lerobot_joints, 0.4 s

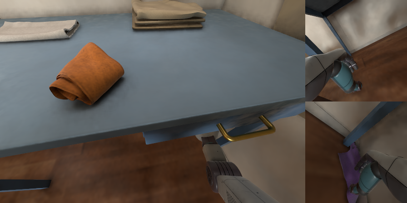R joints 67 11 0 62 -16 -47 17, 889 -424 75, -5 -28 -96, 96 -26 2, 54, tips 22 21 153, 30 96 155, 5 96 155. L joints -53 29 40 129 33 4 29, 195 541 342, 19 -6 -98, -95 -26 -17, 46, tips 21 -25 153, 30 -91 155, 6 -91 155. Torso joints 25. Base. Head 0 52. Camera 340 0 942, 61 0 -79, 0 -100 0
{"right_j1.pos": 66.5, "right_j2.pos": 11.3, "right_j3.pos": 0.0, "right_j4.pos": 62.0, "right_j5.pos": -15.8, "right_j6.pos": -47.3, "right_j7.pos": 17.0, "right_grip.pos": 46, "right_thumb_x.pos": 21.8, "right_thumb_y.pos": 20.7, "right_thumb_z.pos": 153.3, "right_index_x.pos": 29.9, "right_index_y.pos": 95.5, "right_index_z.pos": 154.7, "right_middle_x.pos": 5.4, "right_middle_y.pos": 95.6, "right_middle_z.pos": 154.8, "left_j1.pos": -53.1, "left_j2.pos": 28.6, "left_j3.pos": 39.8, "left_j4.pos": 129.4, "left_j5.pos": 32.8, "left_j6.pos": 4.4, "left_j7.pos": 28.7, "left_grip.pos": 38, "left_thumb_x.pos": 21.1, "left_thumb_y.pos": -24.9, "left_thumb_z.pos": 153.4, "left_index_x.pos": 30.1, "left_index_y.pos": -90.9, "left_index_z.pos": 154.9, "left_middle_x.pos": 5.9, "left_middle_y.pos": -91.0, "left_middle_z.pos": 155.0, "t1.pos": 24.7, "forward.pos": 0.0, "left.pos": 0.0, "turn_left.pos": 0.0, "pan.pos": 0.1, "tilt.pos": 52.1}

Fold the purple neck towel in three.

{"right_j1.pos": 71.3, "right_j2.pos": 11.0, "right_j3.pos": -0.4, "right_j4.pos": 50.4, "right_j5.pos": -15.4, "right_j6.pos": -41.5, "right_j7.pos": 17.4, "right_grip.pos": 45, "right_thumb_x.pos": 21.7, "right_thumb_y.pos": 21.4, "right_thumb_z.pos": 153.2, "right_index_x.pos": 29.9, "right_index_y.pos": 94.5, "right_index_z.pos": 154.7, "right_middle_x.pos": 5.4, "right_middle_y.pos": 95.6, "right_middle_z.pos": 154.8, "left_j1.pos": -53.1, "left_j2.pos": 28.6, "left_j3.pos": 39.8, "left_j4.pos": 129.4, "left_j5.pos": 32.8, "left_j6.pos": 4.5, "left_j7.pos": 28.7, "left_grip.pos": 38, "left_thumb_x.pos": 21.3, "left_thumb_y.pos": -25.5, "left_thumb_z.pos": 153.4, "left_index_x.pos": 30.1, "left_index_y.pos": -90.9, "left_index_z.pos": 154.9, "left_middle_x.pos": 5.9, "left_middle_y.pos": -91.0, "left_middle_z.pos": 155.0, "t1.pos": 24.7, "forward.pos": -0.1, "left.pos": 0.1, "turn_left.pos": 0.0, "pan.pos": 0.2, "tilt.pos": 52.1}
